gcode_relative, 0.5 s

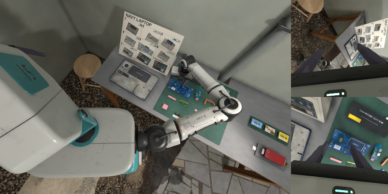R 426 -434 60, 0 0 -100, -24 -97 0, 81. L 445 368 261, 29 -60 -74, 47 -59 66, 128. Base. Camera 22 -188 940, 32 -3 -95, -2 -100 3

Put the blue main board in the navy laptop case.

T1 G91 G1 X-16.2 Y-62.8 Z-11.8 A0.2 B-0.5 C-14.5 S81.5
